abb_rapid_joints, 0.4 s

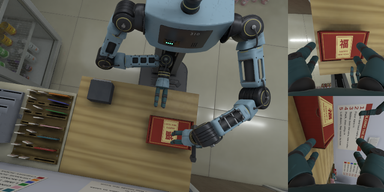R joints 21 30 -93 128 -60 -98 85, 359 -53 973, 98 -4 -20, 20 -1 98, 89, tips 19 -53 131, 19 53 131, -19 53 131, -19 -53 131. L joints 65 23 -55 92 64 -104 144, 519 71 1041, 11 -12 -99, -4 -99 12, 90, tips 19 53 131, 19 -53 131, -19 -53 131, -19 52 131. Torso joints 757. Base. Camera 531 -107 1919, -21 -3 -98, -12 99 0
T_ROB_R: MoveAbsJ [20.6,30.3,-92.7,128.1,-59.8,-98.0,85.1], vmax, fine, tool0;
T_ROB_R: g_MoveTo 89.2;
T_ROB_R: Set_thumb [18.6,-52.7,131.0];
T_ROB_R: Set_index [18.6,52.7,131.2];
T_ROB_R: Set_middle [-18.6,52.8,131.2];
T_ROB_R: Set_ring [-18.6,-52.8,131.4];
T_ROB_L: MoveAbsJ [65.0,22.7,-55.0,91.8,63.9,-103.8,144.4], vmax, fine, tool0;
T_ROB_L: g_MoveTo 90.3;
T_ROB_L: Set_thumb [18.5,53.4,131.1];
T_ROB_L: Set_index [18.6,-53.1,131.3];
T_ROB_L: Set_middle [-18.6,-52.8,131.3];
T_ROB_L: Set_ring [-18.6,52.4,131.2];
Set_torso [757.2];
Set_base [0.0,0.0,0.0];

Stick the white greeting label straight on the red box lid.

T_ROB_R: MoveAbsJ [20.6,30.9,-93.1,128.0,-60.9,-97.9,85.6], vmax, fine, tool0;
T_ROB_R: g_MoveTo 89.5;
T_ROB_R: Set_thumb [18.6,-52.9,131.0];
T_ROB_R: Set_index [18.6,53.5,131.3];
T_ROB_R: Set_middle [-18.6,52.7,131.1];
T_ROB_R: Set_ring [-18.6,-52.8,131.6];
T_ROB_L: MoveAbsJ [65.5,23.7,-53.6,91.2,64.3,-103.1,142.8], vmax, fine, tool0;
T_ROB_L: Set_thumb [18.5,53.1,131.2];
T_ROB_L: Set_index [18.6,-53.8,130.6];
T_ROB_L: Set_middle [-18.6,-53.2,131.2];
T_ROB_L: Set_ring [-18.6,52.8,131.2];
Set_base [-0.1,0.1,0.0];
